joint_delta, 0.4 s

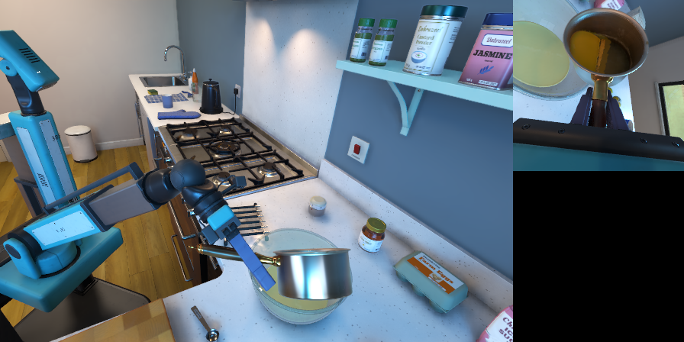R joints 1 122 179 -17 -70 137, 847 -85 180, 77 -28 -57, 30 -64 71, 25. Torso joints 351. Camera 904 -424 627, -23 84 -50, 95 30 6

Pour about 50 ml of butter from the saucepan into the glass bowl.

R502497494501517502475
